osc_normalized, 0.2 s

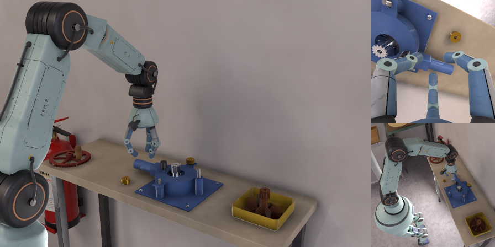R 463 35 106, 0 -1 -100, 16 99 0, 42, tips 0 -29 147, 25 14 146, -25 14 147. Base. Camera -453 -739 606, 78 53 -32, 56 -83 0

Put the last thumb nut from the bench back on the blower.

[-0.158, 0.152, -0.125, 0.000, 0.001, 0.325, 0.40, 0.000, 0.000, 0.000, 0.000, 0.000, 0.000, 0.000, 0.000, 0.000, 0.000, 0.000, 0.000]
